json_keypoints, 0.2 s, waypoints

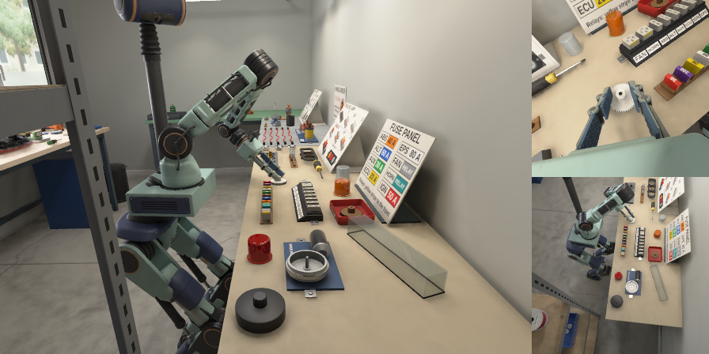R 335 244 838, 73 -24 -64, -32 -95 -1, 39. Camera 436 -971 1239, -11 94 -32, 99 11 -3
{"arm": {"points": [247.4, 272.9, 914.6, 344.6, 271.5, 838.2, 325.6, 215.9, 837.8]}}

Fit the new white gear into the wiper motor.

{"arm": {"points": [247.4, 272.9, 914.9, 338.8, 255.1, 838.2, 331.2, 232.6, 838.1]}}
